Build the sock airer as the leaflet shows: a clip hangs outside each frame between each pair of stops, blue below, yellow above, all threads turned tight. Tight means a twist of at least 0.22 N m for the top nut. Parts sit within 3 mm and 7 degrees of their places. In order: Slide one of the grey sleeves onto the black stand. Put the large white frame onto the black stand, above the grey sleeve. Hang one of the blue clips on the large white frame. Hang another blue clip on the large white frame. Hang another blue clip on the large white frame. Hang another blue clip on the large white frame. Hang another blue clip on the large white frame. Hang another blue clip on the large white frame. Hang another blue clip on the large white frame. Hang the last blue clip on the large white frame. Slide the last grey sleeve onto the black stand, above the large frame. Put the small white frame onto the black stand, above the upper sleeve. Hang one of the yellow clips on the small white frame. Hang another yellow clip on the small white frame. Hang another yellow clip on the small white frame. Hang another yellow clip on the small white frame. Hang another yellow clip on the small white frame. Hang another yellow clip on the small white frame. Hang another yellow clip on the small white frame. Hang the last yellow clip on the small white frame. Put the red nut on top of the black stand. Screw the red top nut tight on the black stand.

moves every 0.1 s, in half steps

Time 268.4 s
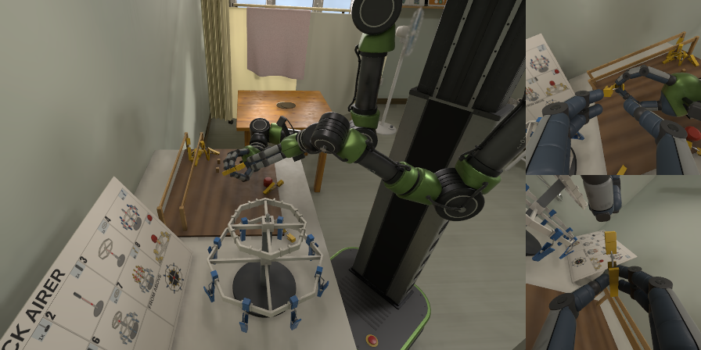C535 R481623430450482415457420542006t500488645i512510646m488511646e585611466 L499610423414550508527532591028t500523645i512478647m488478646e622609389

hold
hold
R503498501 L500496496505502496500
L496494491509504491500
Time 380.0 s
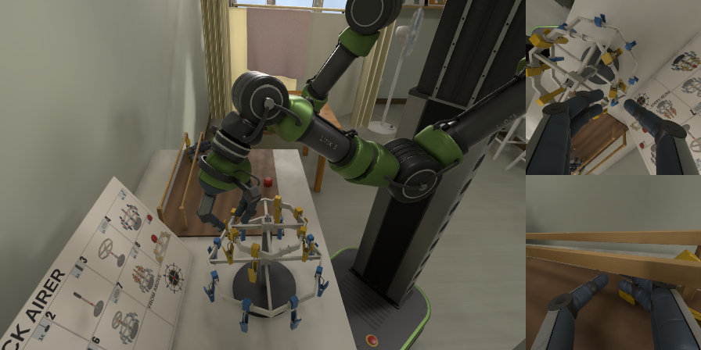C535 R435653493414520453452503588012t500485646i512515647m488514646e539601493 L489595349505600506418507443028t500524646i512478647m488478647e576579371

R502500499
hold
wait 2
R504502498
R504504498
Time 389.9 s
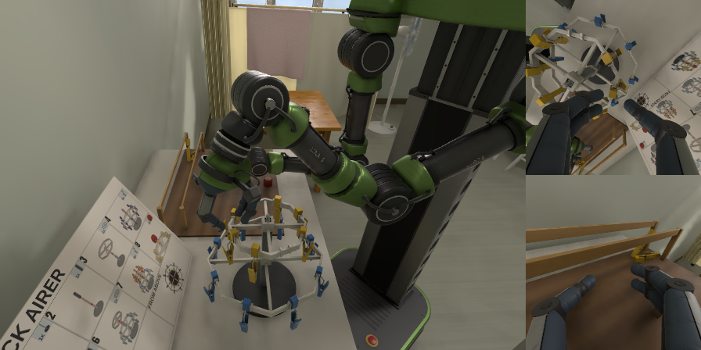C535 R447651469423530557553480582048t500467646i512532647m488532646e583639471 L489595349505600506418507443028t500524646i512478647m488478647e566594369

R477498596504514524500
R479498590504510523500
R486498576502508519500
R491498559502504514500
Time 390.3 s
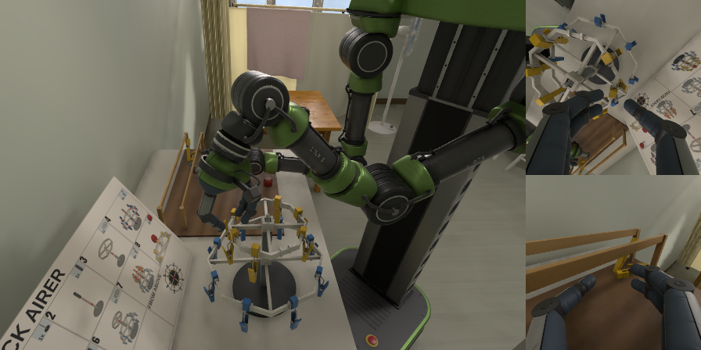C535 R443650485424518562561485578048t500467646i512532647m488532646e582639469 L489596349505600506418507443028t500524646i512478647m488478647e566594369

R494498540502502510500
R497498528502502505500
R498498516
hold
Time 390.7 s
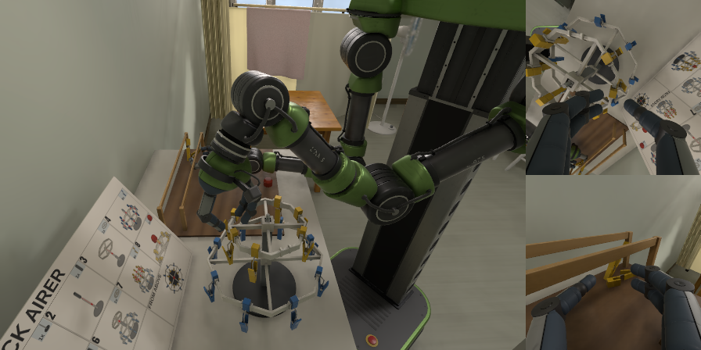C535 R442650491424514564562487577048t500467646i512532647m488532646e582639469 L489595349505600506418507443028t500524646i512478647m488478647e566594369

hold
hold
R501498502498500501500
R497498503497498499500
R493498510494498496500
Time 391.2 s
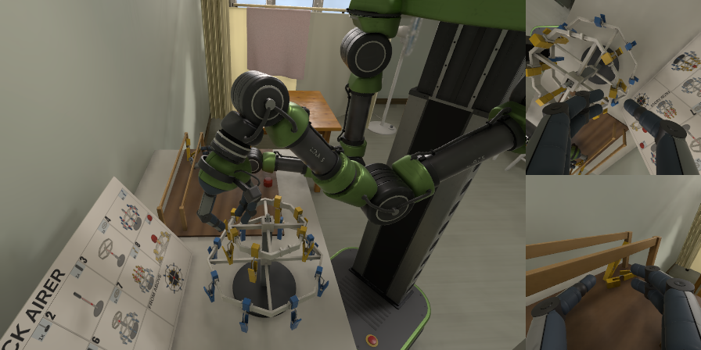C535 R441650491424514564562488577048t500467646i512532647m488532646e581639469 L489595349505600506418507443028t500524646i512478647m488478647e566594369

R490498511493500494500
R487498515491500495500
R487496515492500497500
R487498515491500500500
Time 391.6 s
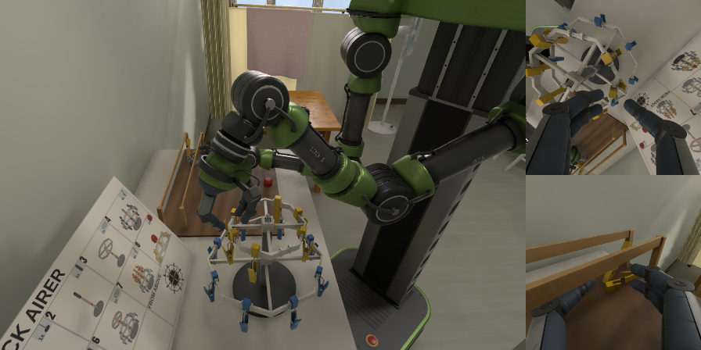C535 R439651494424520563562490578048t500467646i512532647m488532646e579640469 L489596349505600506418507443028t500524646i512478647m488478647e566594369

R487498515494500501500
R485500515494498501500
R485500515
R485500515496496502500
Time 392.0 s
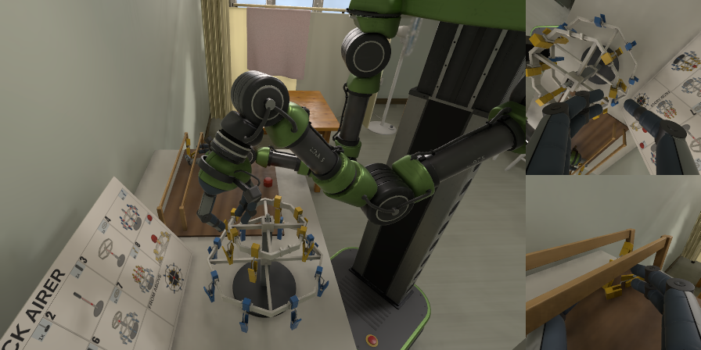C535 R436651496424522561561493579048t500467646i512532647m488532646e575640469 L489595349505600506418507443028t500524646i512478647m488478647e566594369

R485500515496496502500
R487500515497496503500
R489500514
R492500510501498506500
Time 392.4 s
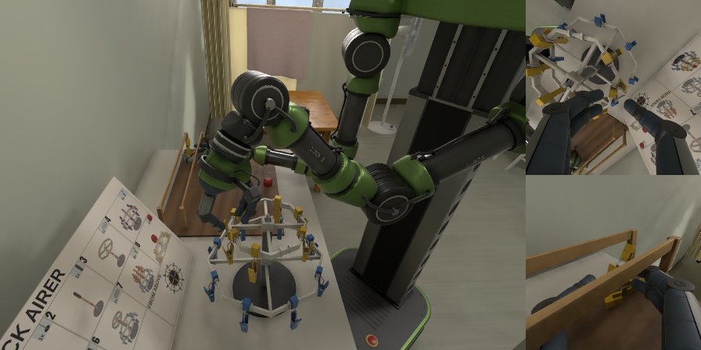C535 R433651499423522559560494580048t500467646i512532647m488532646e573640469 L489595349505600506418507443028t500524646i512478647m488478647e566594369

R492500510501498508500
R492502510504500509500
R491502509506502508500
R493502508507504506500
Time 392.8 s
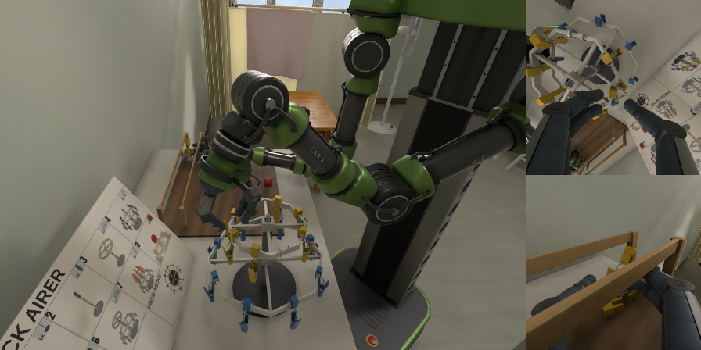C535 R431652501421517559560496580048t500467646i512532647m488532646e571640469 L489595349505600506418507443028t500524646i512478647m488478647e566594369

R495500504
hold
hold
R503498501501500502500
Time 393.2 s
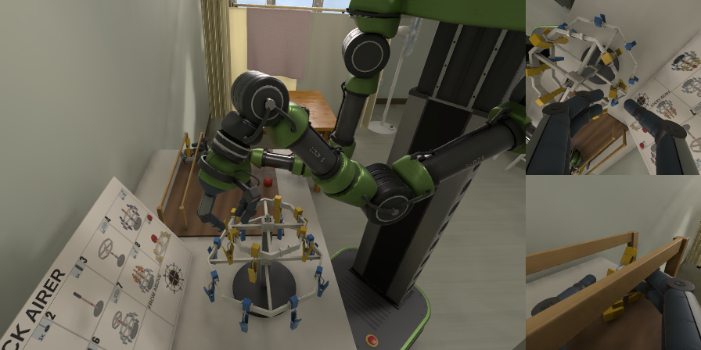C535 R430652501422515561561495579048t500467646i512532647m488532646e570639469 L489596349505600506418507443028t500524646i512478647m488478647e566594369

hold
hold
hold
Rt500504500i500495500m500496500
Rt500505500m500495500
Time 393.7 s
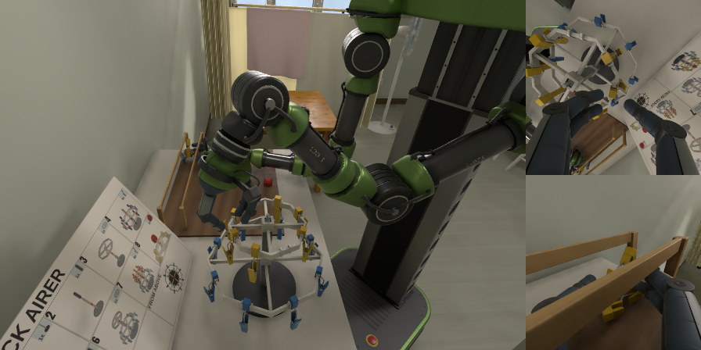C535 R430652501422514561561495579048t500467646i512532647m488532646e570639469 L489596349505600506418507443028t500524646i512478647m488478647e566594369

Rt500505500i500494500m500495500
Rt500505500i500494500m500495500
Rt500505500i500494500m500495500
Rt500505500i500494500m500495500
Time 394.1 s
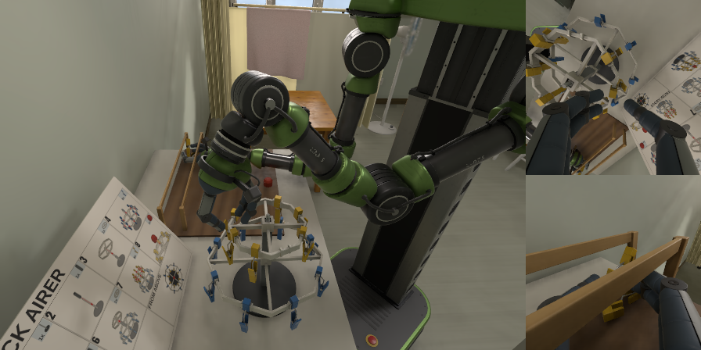C535 R430652501422514561561495579035t500473646i512525647m488526646e570639469 L489595349505600506418507443028t500524646i512478647m488478647e566594369

Rt500505500i500494500m500495500
Rt500505500i500494500m500495500
Rt500505500i500494500m500495500
Rt500505500i500494500m500495500
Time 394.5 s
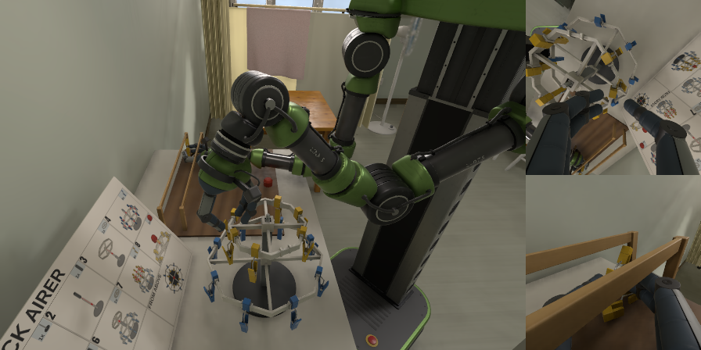C535 R430652501422514561561495579021t500480646i512517647m488519646e570639469 L489595349505600506418507443028t500524646i512478647m488478647e566594369

Rt500505500i500494500m500495500
Rt500505500i500494500m500495500
Rt500505500i500494500m500495500
Rt500506500i500494499m500495500
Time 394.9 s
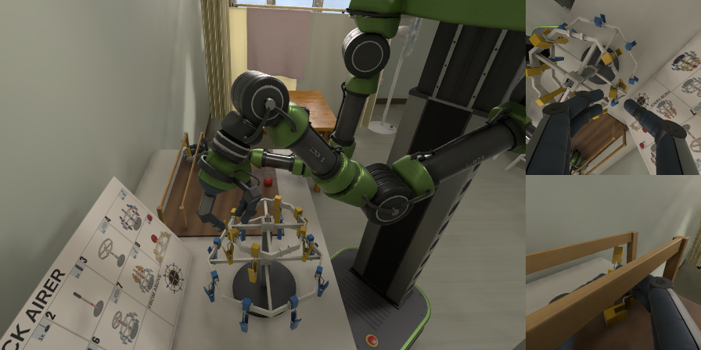C535 R430652501422514561561495579009t500486646i512511647m488514647e570639469 L489595349505600506418507443028t500524646i512478647m488478647e566594369

Rt500506500i500494499m500495500
Rt500502499i500498499m500499500
Rt500504497i500496498m500497498
Rt500508496i500494497m500494497
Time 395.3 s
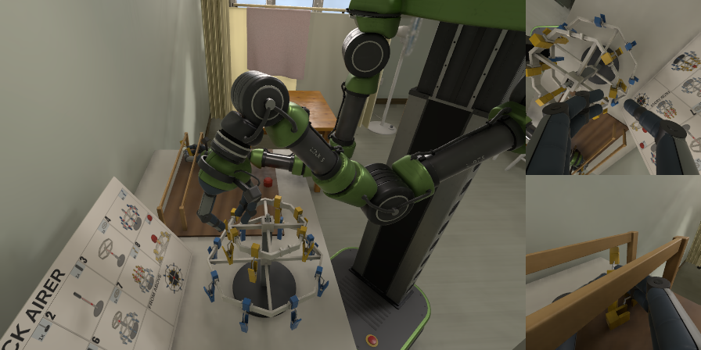C535 R430652501422514561561495579006t500488646i512509647m488512647e570639469 L489595349505600506418507443028t500524646i512478647m488478647e566594369

Rt500509496i500492497m500493497
Ri500493497
hold
hold
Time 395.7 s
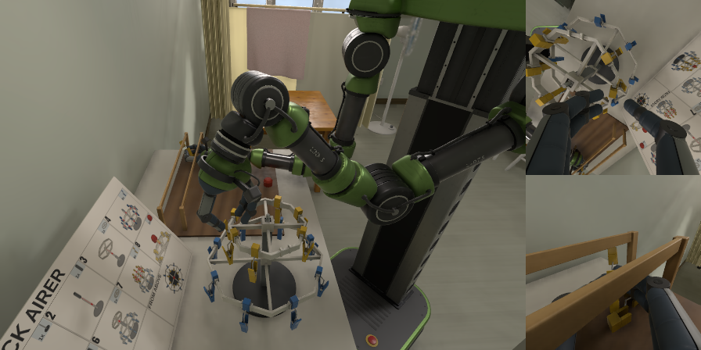C535 R430652501422514561561495579004t500489645i512508647m488512646e570639469 L489595349505600506418507443028t500524646i512478647m488478647e566594369

R506496499499500498500
R511496500498500496500
R518494501496498495500
R525494502496496495500
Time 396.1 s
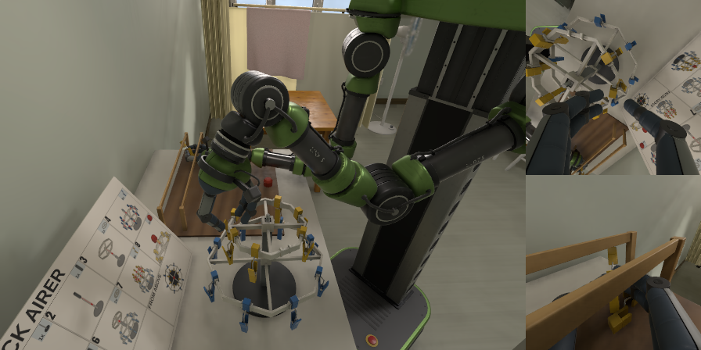C535 R431652501422516560561495579004t500489645i512508647m488512646e571640469 L489596349505600506418507443028t500524646i512478647m488478647e566594369

R532496503496492495500
R536496506496490495500
R537496510495488494500
R538498511495488494500
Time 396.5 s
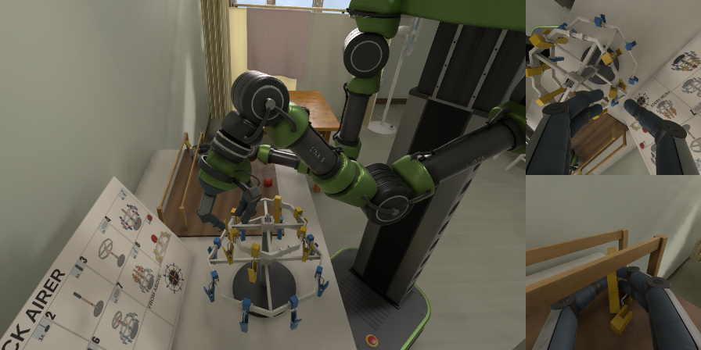C535 R437652502419520556556495583004t500489645i512508647m488512646e576640468 L489595349505600506418507443028t500524646i512478647m488478647e566594369

R539498513497486493500
R537498514497484493500
R532498512498486495500
R524498509497490497500
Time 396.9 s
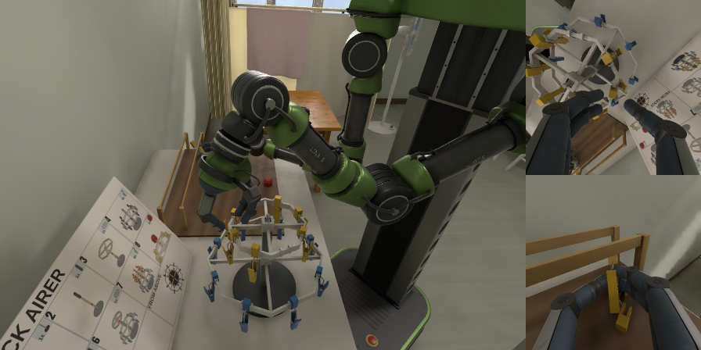C535 R443652504416525548548495587004t500489645i512508647m488512646e581639467 L489595349505600506418507443028t500524646i512478647m488478647e566593369

R513498505497494499500
hold
hold
hold
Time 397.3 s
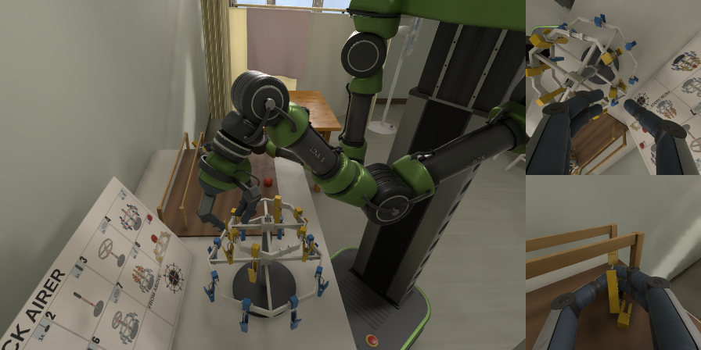C535 R444652505415526545546495589004t500489645i512508647m488512646e581639466 L489595349505600506418507443028t500524646i512478647m488478647e566593369

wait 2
R504496498 L504496498501498502500
R503494497497500493500 L500478489506496504500
R504488494493500484500 L495454478514492507500
R507482490486500473500 L487418462530482513500
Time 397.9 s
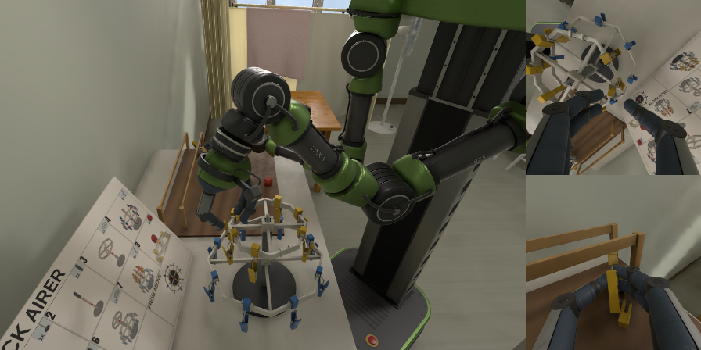C535 R444652504415529545546495589004t500489645i512508647m488512646e581639467 L489594348503600508419507442028t500524646i512478647m488478647e566591367

R509480487482500464500 L483394453543474518500
R518480487482500464500m500492497 L482380451555466519500
R526482489483500468500 L483382457561464519500
R536484488486500473500 L486392469565462517500
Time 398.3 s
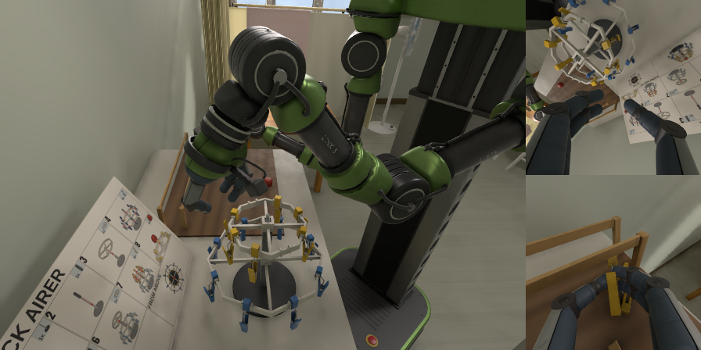C535 R447649502424551540544495590003t500489645i512507646m488512646e577640468 L484574341489592537430519431028t500524646i512478647m488478647e563578354

R544486487488500477500 L491404480567462514500
R550486484489500481500 L494418492568462509500
R554484483491500484500 L496430502568462505500
R553478481492500488500 L499446512568462500500
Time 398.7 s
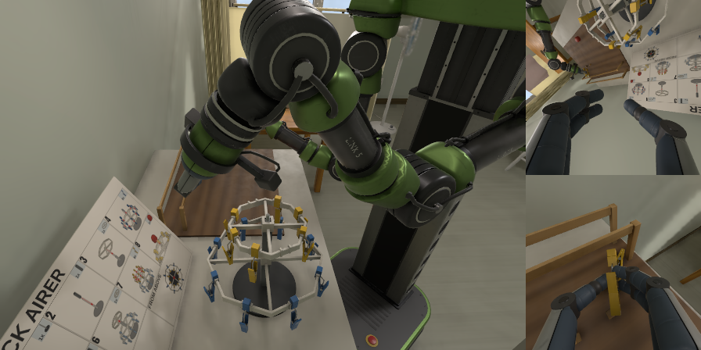C535 R455647499431562536544496590003t500489645i512507646m488512646e578640467 L482558339471570565444543429028t500524646i512478647m488478647e564570344

R548470481496500491500 L502458523568462496500
R543462483497500493500 L506472532568462491500
R538456483499498494500 L509484544569464489500
R533452476504488498500 L511498554570466484500
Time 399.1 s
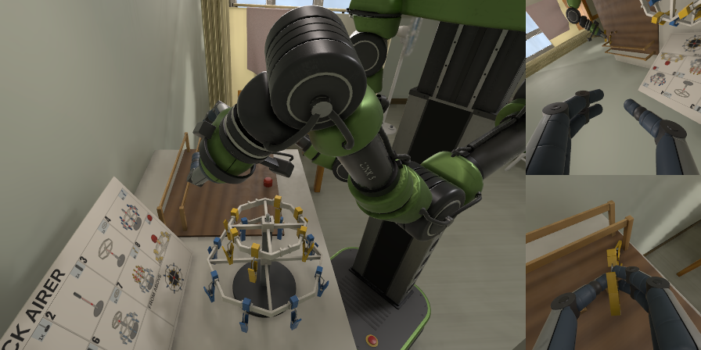C535 R462641496434567535543496590003t500489645i512507646m488512646e581639466 L482552345457541580462572442028t500524646i512478647m488478647e568575341

R530454469510476502500t500506498i500495498m500491496 L513510564568466480500
R526460460518460510500 L518522575568468476500
R523466453524446515500 L521532585567470474500
R520468447528438523500 L526544596566472470500
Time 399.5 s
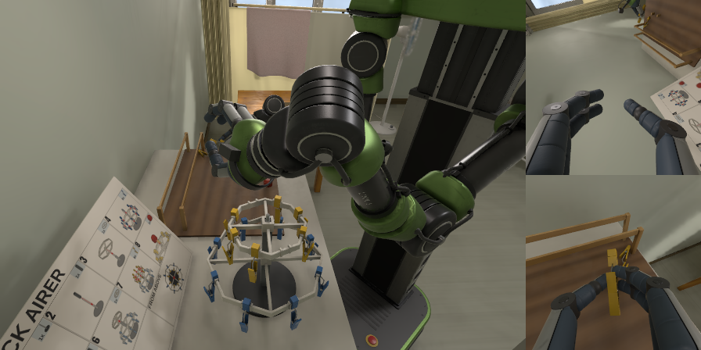C535 R467634489425561526524489596003t500489645i512507646m488511646e584639465 L484554357443514581482594471028t500524646i512478647m488478647e573590346

R519470445528436527500 L527554604564472467500
R521470444525436531500 L528566612562474463500
R519470445524436533500 L530574620562476461500
R519470445521436537500 L532582626560478458500
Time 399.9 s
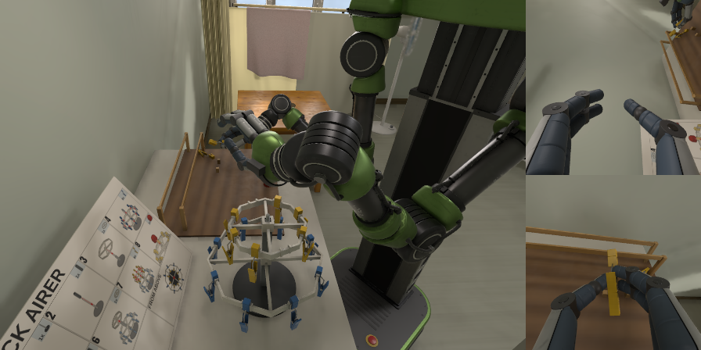C535 R469629480412546506494476597003t500489645i512507646m488511646e588638463 L487563373433499574502600502028t500524646i512478647m488478647e582609358

R517472446520438539500 L535588627555480458500
R518472448517440543500 L537590626552484459500
R517472446514442546500 L536592624548486461500
R517470446511442550500 L534594620542488461500
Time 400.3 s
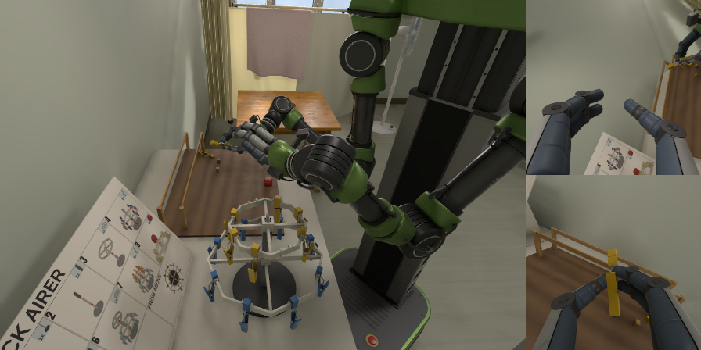C535 R472624470406525476468460586003t500489645i512507646m488511646e588638461 L492578395423494564524590536028t500524646i512478647m488478647e595624372

R517470444508444551500 L534592614536490464500
R517472446507446554500 L528578592527494472500
R517472444503448556500 L524558568518496481500
R515472445500452559500 L515532537511498491500
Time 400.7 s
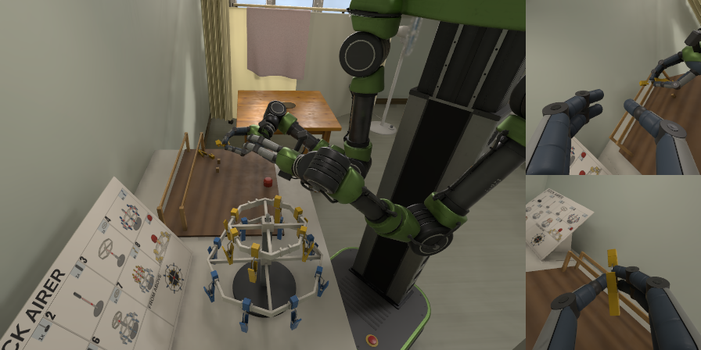C535 R475618459418495443456442569003t500489645i512507646m488511646e585639463 L498595415419498558538573556028t500524646i512478647m488478647e607631380

R514472443497454561500
R514472443495456562500
R514472443494458564500
R514472443490462566500
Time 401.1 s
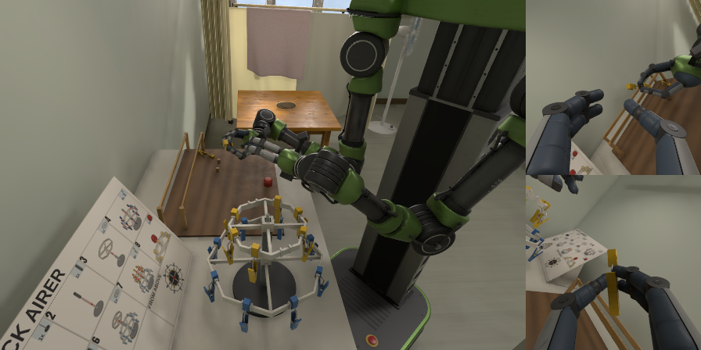C535 R477613448443467425463428559003t500489645i512507646m488511646e579639467 L498596417418498558539571558028t500524646i512478647m488478647e609632381

R514472443486466566500
R513472441484468566500
R513472441482472567500
R513470441480474568500
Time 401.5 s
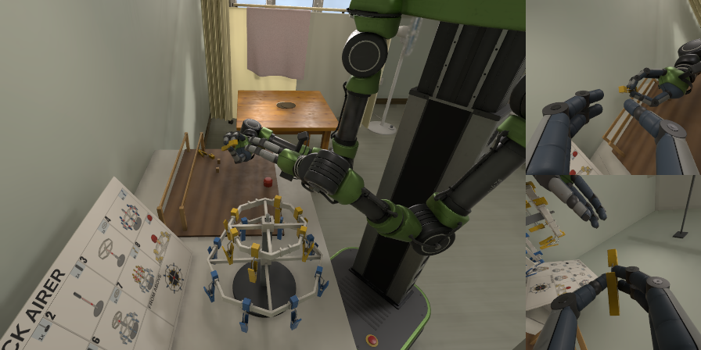C535 R480608439472446421479423560003t500489645i512507646m488511646e572640469 L498596417418498558539571558028t500524646i512478647m488478647e609632381

R512472444479478564500i500496499
R510476454482484552500
R509482465485490540500
R507488481493494523500
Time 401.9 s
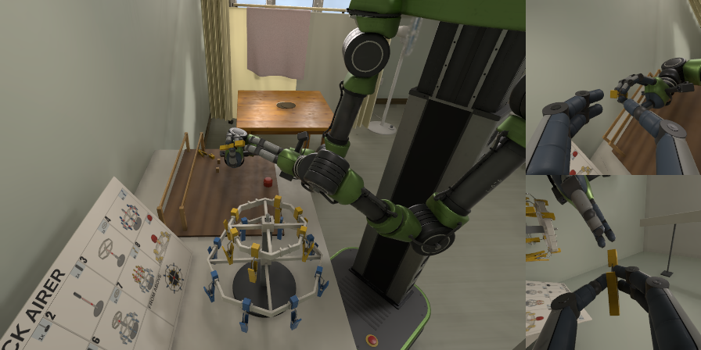C535 R482603430506432427500427568003t500489645i512507647m488511646e564639470 L498596417418498558539571558028t500524646i512478647m488478647e609632381

hold
R504498498
L503500501
hold
hold
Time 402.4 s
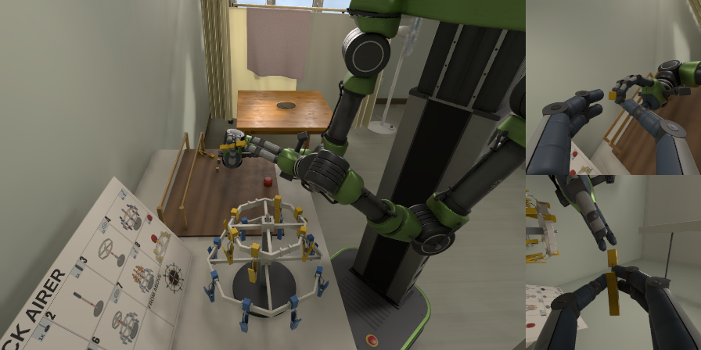C535 R482603429510431428503428569003t500489645i512507647m488511646e562639470 L498597417418498558539571558028t500524646i512478647m488478647e609632381

hold
L498498501499502498500
L491498504499504498500
L480496509498506496500
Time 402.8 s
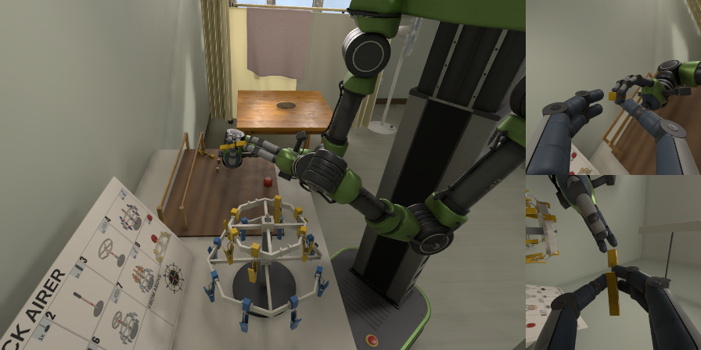C535 R482603429510431428503428569003t500489645i512507647m488511646e562639470 L497596418419499559541571557028t500524646i512478647m488478647e608632381

L475498513498506496500
L474498516
L479500516499504498500
L486498513
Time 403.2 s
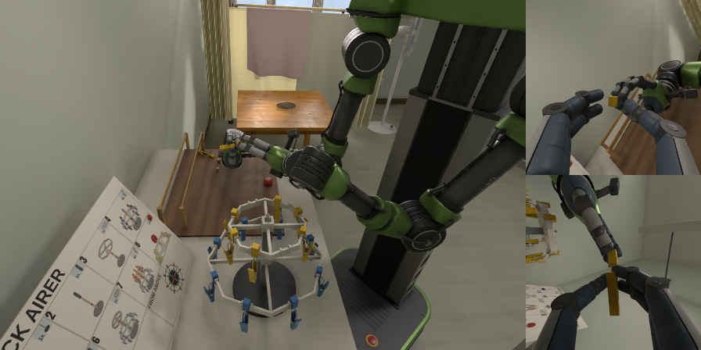C535 R482603429510431428503428569003t500489645i512507647m488511646e562639470 L492597420421501561544571556028t500524646i512478647m488478647e603629381

L491498509
hold
hold
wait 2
Lt500494500i500506500m500505500
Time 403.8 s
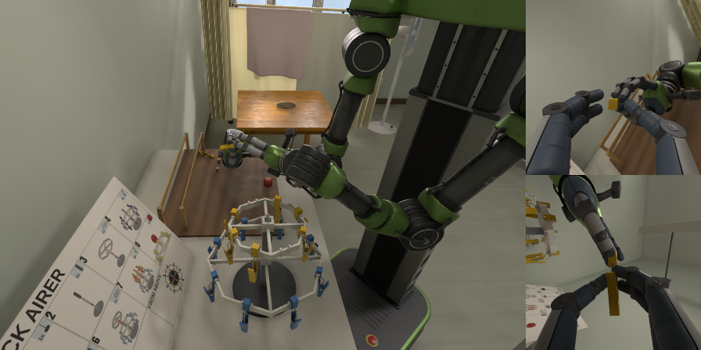C535 R482603429510431428503428569003t500489645i512507647m488511646e562639470 L491597421421501561544571555028t500524646i512478647m488478647e601628382

hold
Lt500494500i500506500m500505500
Lt500494500i500506500m500505500
Lt500494500i500506500m500505500
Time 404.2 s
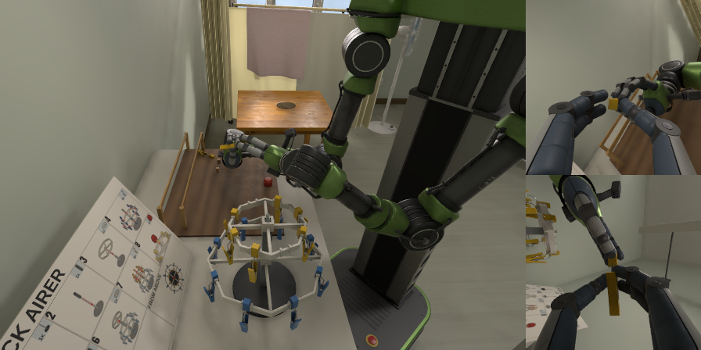C535 R482603429510431428503428569003t500489645i512507647m488511646e562639470 L491597421421501561544571555015t500516646i512485647m488484647e601628382

Lt500494500i500506500m500505500
Lt500494500i500506500m500506500
Lt500499499i500501499m500506500
L503498501t500496498i500504498m500502499
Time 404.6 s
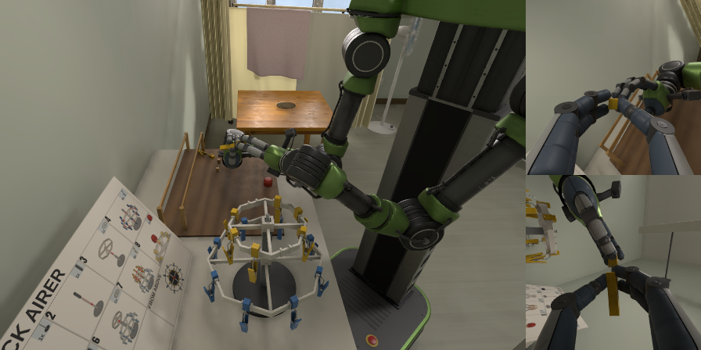C535 R482603429510431428503428569003t500489645i512507647m488511646e562639470 L491597421421501561544571555008t500513647i512488648m488488648e601628382

Lt500492496i500507497m500504497
Lt500490496i500508497m500505497
Lt500492497i500506498m500505498
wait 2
Rt500503499i500498499m500496498 Li500507497
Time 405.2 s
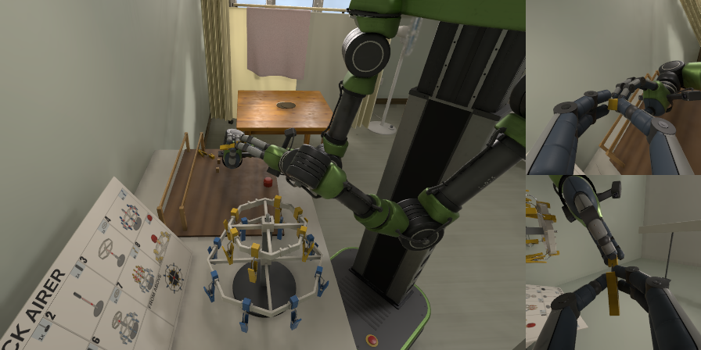C535 R482603429510431428503428569003t500489645i512507647m488511646e562639470 L491597421421501561544571555007t500512646i512488647m488488647e601628382

Rt500500499i500499500m500499500
Rt500498500i500502500m500501500
Rt500497500i500503500m500503500 Lt500492497
Rt500496500i500504500m500504500 Lm500506498
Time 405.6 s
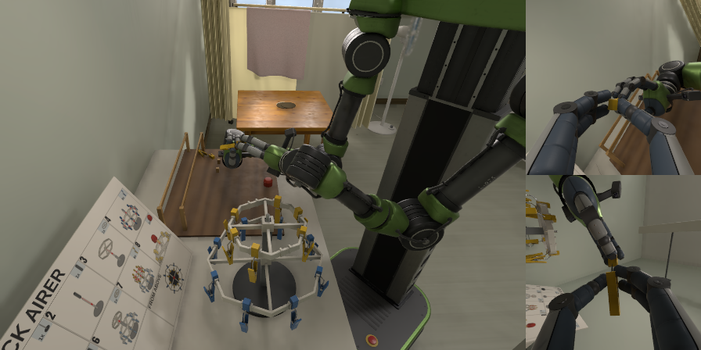C535 R482603429510431428503428569008t500486645i512509647m488514646e562639470 L491597421421501561544571555007t500512646i512489647m488488647e601628382

Rt500492500i500511500m500508500
Rt500492500i500512500m500508500
Rm500505500
Lt500491497
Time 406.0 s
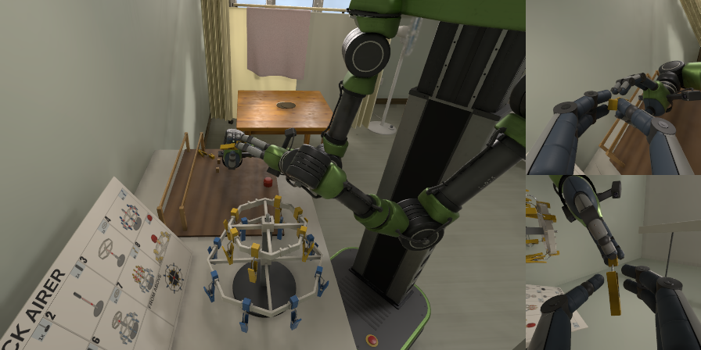C535 R482603429510431428503428569026t500478645i512520647m488521646e562639470 L491597421421501561544571555007t500512646i512489647m488488647e601628382

Rm500501500
R502502504 Li500508497m500507497
R501510513 Lt500491496
R500522524499500498500
R500534535502500495500
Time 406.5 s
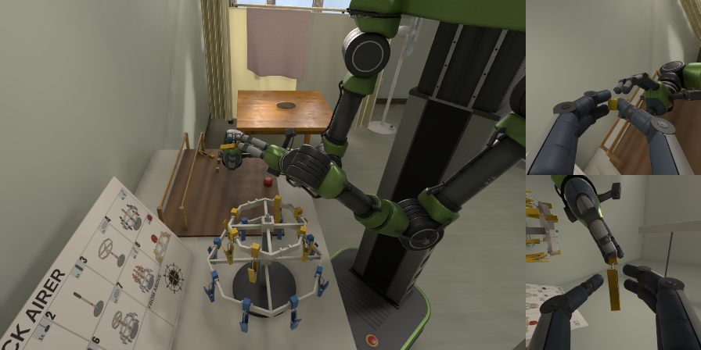C535 R482605430510431428502428569027t500477645i512522647m488522646e562639471 L491597421421501561544571555006t500512646i512488647m488488646e601628382

R505540535507502481500 L505498496500496496500
R513538529515504465500 L506496489501490488500
R518530520520506447500 L509494476504480474500
R521524517524508437500 L511492462505468463500
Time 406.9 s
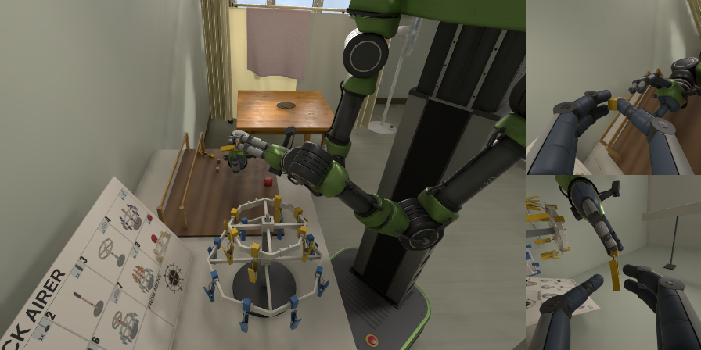C535 R483612436497436423490424564027t500477645i512522647m488522646e567639470 L491596420418506557546567558006t500511645i512488647m488488646e601628382

R518522516526512431500 L512492453507460453500
R514524518525516429500 L511490447509454448500
R512522521525520429500 L511490447511450447500
R509522525523524430500 L511490447513448446500
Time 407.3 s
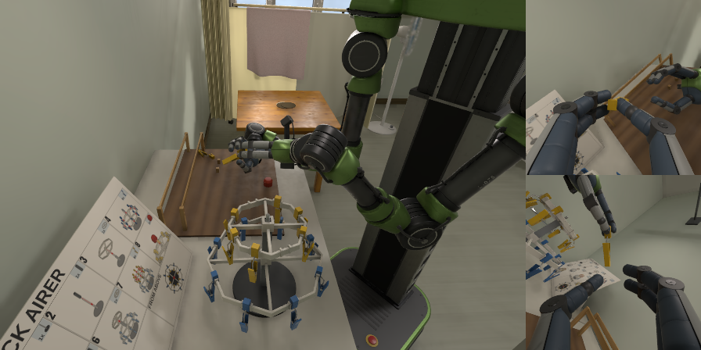C535 R485616438470453417466424555027t500477645i512522647m488522646e578640468 L493596412412526539547552571006t500511645i512488647m488488646e599627381

R507520525522526431500 L511492447514446448500
R503520527519530430500 L509490448515446451500
R501520530517532431500 L509492448516444453500
R498520534516536434500 L510492449517444455500
